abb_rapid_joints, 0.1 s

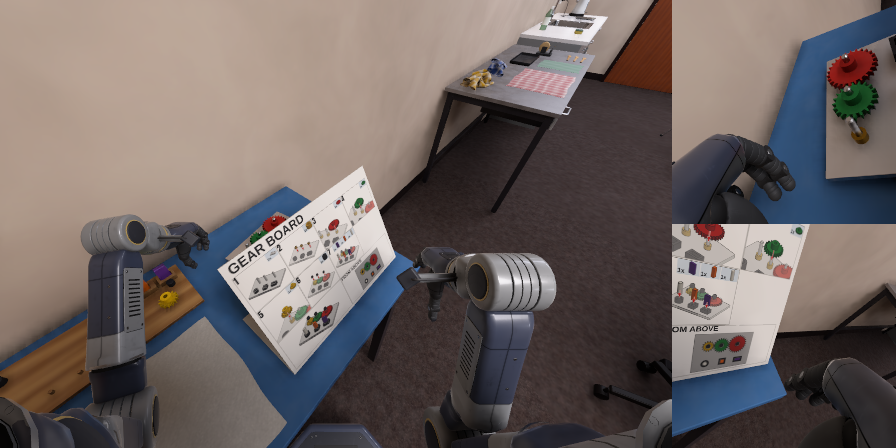R joints -9 17 6 135 -4 -115 0, 387 -182 1010, 0 0 -100, 100 0 0, 96, tips 15 -12 123, 21 106 124, 4 106 125, -13 107 122, -28 104 102. L joints 52 32 -33 96 28 -85 -11, 519 360 942, 1 0 -100, -100 2 -1, 41, tips 15 -19 125, 24 -75 125, 6 -75 125, -10 -40 66, -22 -39 60. Torso joints 615. Base. Head 0 46. Camera 114 1 1477, 70 0 -72, 0 -100 0
T_ROB_R: MoveAbsJ [-9.3,17.4,5.9,135.1,-4.0,-115.3,0.2], vmax, fine, tool0;
T_ROB_R: g_MoveTo 96.0;
T_ROB_R: Set_thumb [15.0,-12.0,123.1];
T_ROB_R: Set_index [21.1,105.6,124.2];
T_ROB_R: Set_middle [3.9,106.3,125.3];
T_ROB_R: Set_ring [-12.5,106.7,121.6];
T_ROB_R: Set_little [-28.2,104.3,102.2];
T_ROB_L: MoveAbsJ [52.0,32.5,-33.2,96.0,28.0,-85.3,-11.1], vmax, fine, tool0;
T_ROB_L: g_MoveTo 41.0;
T_ROB_L: Set_thumb [14.6,-18.8,124.7];
T_ROB_L: Set_index [23.6,-74.8,125.2];
T_ROB_L: Set_middle [5.9,-74.8,125.3];
T_ROB_L: Set_ring [-9.7,-40.1,66.0];
T_ROB_L: Set_little [-21.5,-39.2,59.8];
Set_torso [614.8];
Set_base [0.0,0.0,0.0];
Set_head [0.1,45.8];

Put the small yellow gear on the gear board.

T_ROB_L: MoveAbsJ [58.8,31.3,-31.0,96.6,34.3,-88.4,-22.7], vmax, fine, tool0;
T_ROB_L: g_MoveTo 41.3;
T_ROB_L: Set_thumb [14.6,-18.9,124.7];
T_ROB_L: Set_index [23.6,-75.3,125.1];
T_ROB_L: Set_little [-21.1,-38.4,59.2];
